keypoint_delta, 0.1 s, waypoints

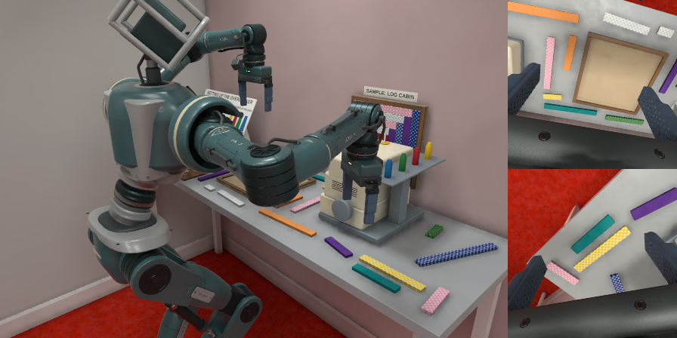R 225 408 796, 0 100 1, -17 0 99, 110. L -2 257 1216, 0 100 0, -64 0 77, 110. Base. Camera 610, -1 36 93, 100 3 0

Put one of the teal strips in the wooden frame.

R499500501500500500500500499 L499500500500500500500499500 B546439497
